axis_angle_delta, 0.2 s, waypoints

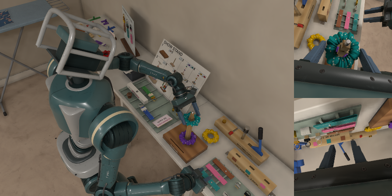R 356 -444 875, 86 -1 -51, 1 100 -1, 40. L 459 -219 986, 0 -68 -73, -100 1 0, 84. Base. Camera -159 -713 1932, 40 56 -72, 81 -58 -1

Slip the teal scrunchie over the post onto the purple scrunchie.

right position: 0.0 0.0 0.0
left position: -0.1 0.0 -3.7; rotation: -1.00 -0.03 -0.02 3.8; gripper: 8.3
base: 0.0 0.0 0.0
